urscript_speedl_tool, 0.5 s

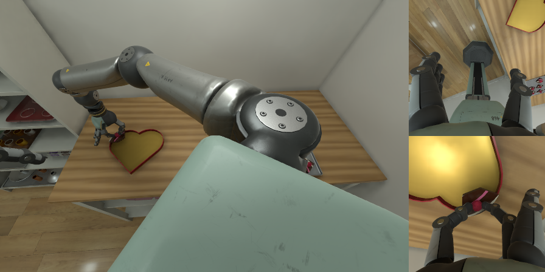R -426 610 447, 0 100 0, -90 0 -44, 15, tips 0 -17 144, 23 91 138, 0 16 147, -23 91 138. L -330 241 60, 0 100 0, 50 0 87, 126, tips 0 76 145, 23 -74 147, 0 -74 147, -23 -74 147. Base. Head -60 54. Camera 1467, 0 81 58, 100 0 0

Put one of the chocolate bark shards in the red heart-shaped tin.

speedl(in_tool([0.004, 0.001, 0.012, -0.02, -0.01, 0.02]), a=5) # right
rq_move(254) # right
set_thumb([0.000, 0.000, 0.000]) # right
set_index([0.000, 0.000, 0.000]) # right
set_middle([0.000, 0.000, 0.000]) # right
set_ring([0.000, 0.000, 0.000]) # right
speedl(in_tool([0.000, 0.000, 0.000, 0.00, 0.00, 0.00]), a=5) # left
rq_move(0) # left
set_thumb([0.000, 0.000, 0.000]) # left
set_index([0.000, 0.000, 0.000]) # left
set_middle([0.000, 0.000, 0.000]) # left
set_ring([0.000, 0.000, 0.000]) # left
set_base([0.000, 0.000, 0.000])
set_head([0.00, 0.00])
